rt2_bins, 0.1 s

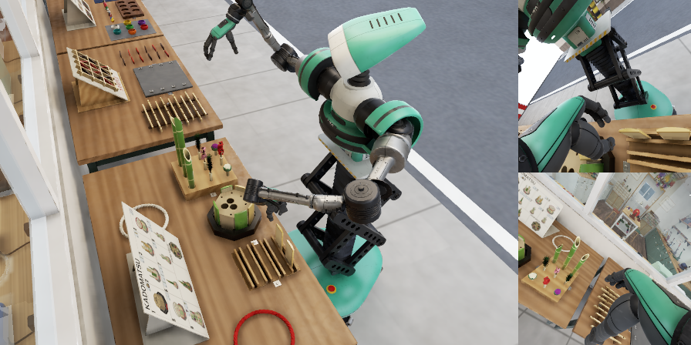R 323 -501 468, 0 0 -100, 100 0 0, 96, tips 15 -12 123, 21 106 124, 4 106 125, -13 107 122, -28 104 102. L 389 119 160, 0 -3 -100, 89 46 -1, 25, tips 15 -27 124, 24 -67 125, 6 -67 126, -10 -40 66, -21 -39 60. Base. Camera 846 971 1241, -31 -67 -67, -91 42 0

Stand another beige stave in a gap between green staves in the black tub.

0 128 128 128 128 128 128 0 128 128 128 128 128 128 128 128 128 128 128 128 128 128 128 126 133 126 128 127 103 187 128 128 128 128 128 128 128 128 128 128 128 128 128 128 128 128 128 128
